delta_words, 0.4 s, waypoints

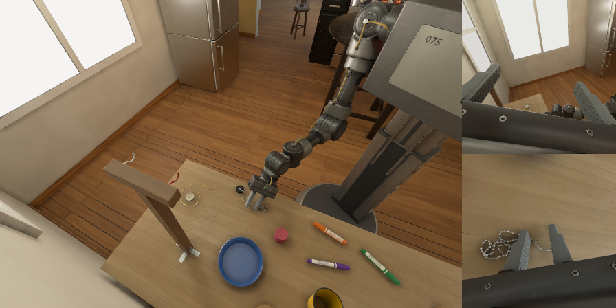R 54 788 379, -46 77 -45, -89 -43 16, 29. L 394 127 210, -75 7 65, 62 39 68, 110. Camera 812, -3 77 64, 100 4 0

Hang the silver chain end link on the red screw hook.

R left 55 down 2 away 3 tipaway 0 close 1 L left 2 down 1 near 1 tipaway 0
